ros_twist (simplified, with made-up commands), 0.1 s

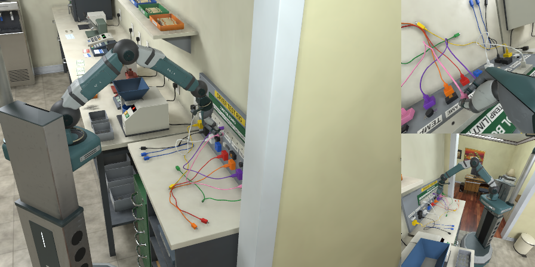R 532 -432 1057, 1 -74 -67, 46 60 -66, 2, tips 15 34 124, 16 58 125, 7 45 62. Base. Camera -946 -1194 2007, 75 44 -50, 50 -86 0

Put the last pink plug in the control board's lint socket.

twist: {linear: {x: 0.029, y: -0.024, z: 0.004}, angular: {x: 0.00, y: 0.00, z: 0.00}}
gripper: {position: 0.000}
thumb: {thumb_x: 0.000, thumb_y: 0.000, thumb_z: 0.000}
index: {index_x: 0.000, index_y: 0.000, index_z: 0.000}
middle: {middle_x: 0.000, middle_y: 0.000, middle_z: 0.000}
cmd_vel: {linear: {x: 0.000, y: 0.000}, angular: {z: 0.00}}
